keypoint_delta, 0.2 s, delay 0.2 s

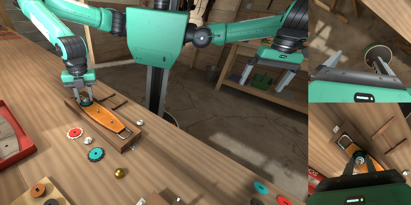R -260 365 480, 0 100 1, 94 0 34, 35. L 397 214 434, 0 100 0, -96 0 27, 110. Base. Camera 430, 5 60 80, 100 -8 0

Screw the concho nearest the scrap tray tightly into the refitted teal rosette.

R500501500540499465463499535 L500500500500500500500500500 B500500500
